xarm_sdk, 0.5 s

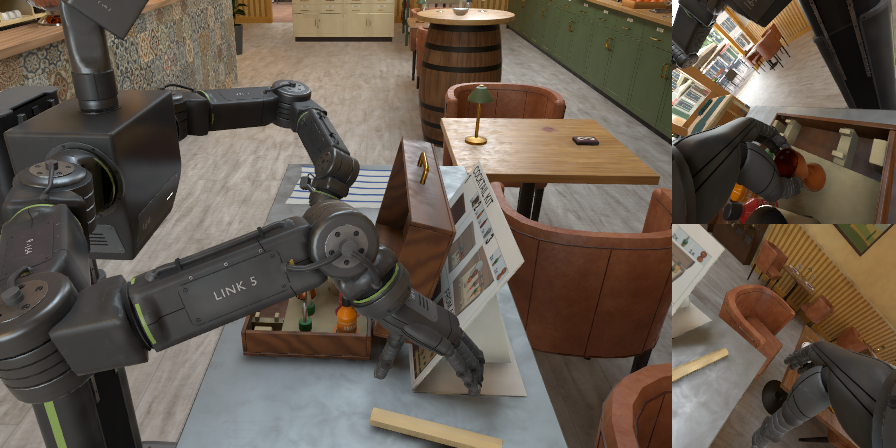R 574 -394 256, 0 0 -100, 100 0 0, 81, tips 13 -10 103, 18 89 104, 3 90 105, -11 90 102, -24 88 86. L 374 80 109, 0 -2 -100, 52 86 -1, 32, tips 13 -17 104, 20 -62 105, 5 -62 105, -8 -35 48, -18 -34 43. Base. Camera 516 -894 694, -7 89 -45, 100 8 -1
right.set_servo_cartesian([574.2, -394.3, 255.8, -179.9, 0.0, 90.0])
right.set_gripper_position(850)
right.move_thumb(12.5, -10.4, 103.3)
right.move_index(17.8, 89.0, 104.3)
right.move_middle(3.3, 89.6, 105.3)
right.move_ring(-10.6, 89.9, 102.2)
right.move_little(-23.7, 87.8, 85.8)
left.set_servo_cartesian([373.6, 79.6, 109.0, -179.4, 0.7, 149.0])
left.set_gripper_position(338)
left.move_thumb(13.2, -17.4, 104.2)
left.move_index(20.1, -62.2, 105.2)
left.move_middle(4.8, -61.9, 105.0)
left.move_ring(-8.2, -34.7, 47.9)
left.move_little(-18.0, -34.0, 43.3)
base.move(0.0, 0.0, 0.0)

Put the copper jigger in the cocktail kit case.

right.set_servo_cartesian([574.1, -394.5, 255.8, -179.9, 0.0, 90.0])
left.set_servo_cartesian([373.8, 79.1, 84.7, -179.4, 0.7, 149.0])
left.set_gripper_position(180)
left.move_thumb(14.1, -34.4, 100.1)
left.move_index(18.9, -52.1, 103.3)
left.move_middle(4.8, -53.8, 102.8)
left.move_ring(-8.3, -34.4, 48.4)
left.move_little(-17.8, -34.0, 43.3)
base.move(0.0, 0.1, 0.0)
